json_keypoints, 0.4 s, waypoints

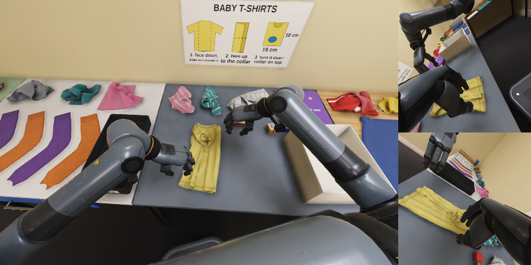R 479 -256 142, 4 6 -100, 52 85 7, 28, tips 17 24 124, 26 69 124, 6 69 125, -15 70 121. L 368 -11 143, -1 0 -100, 5 100 0, 30, tips 17 -24 124, 26 -70 125, 6 -70 125, -15 -70 121. Base. Head -14 53. Camera 122 -19 663, 59 -15 -79, -25 -97 0
{"right": {"points": [473.4, -263.4, 261.7, 466.1, -276.7, 140.2, 491.1, -235.6, 143.8], "thumb": [16.7, 24.5, 123.6], "index": [25.6, 69.3, 124.3], "middle": [5.6, 69.2, 124.7], "ring": [-14.6, 69.5, 121.3]}, "left": {"points": [369.2, -10.8, 263.0, 369.5, 13.6, 142.9, 367.1, -36.4, 143.1], "thumb": [16.6, -23.5, 123.7], "index": [25.6, -70.0, 125.0], "middle": [5.6, -70.1, 124.5], "ring": [-14.7, -70.1, 120.8]}, "base": [0.0, 0.0, 0.000], "head": [-0.248, 0.918]}

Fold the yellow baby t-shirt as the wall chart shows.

{"right": {"points": [499.1, -223.1, 249.1, 494.0, -234.5, 128.7, 508.9, -206.0, 129.6], "thumb": [17.7, 38.2, 121.2], "index": [25.5, 62.6, 123.3], "middle": [5.6, 63.7, 123.6], "ring": [-14.4, 64.8, 121.3]}, "left": {"points": [369.6, -10.7, 262.9, 369.8, 13.8, 142.8, 367.4, -36.3, 143.1], "thumb": [16.7, -23.4, 123.7], "index": [25.4, -70.1, 125.0], "middle": [5.6, -70.2, 124.5], "ring": [-14.5, -70.1, 120.8]}}
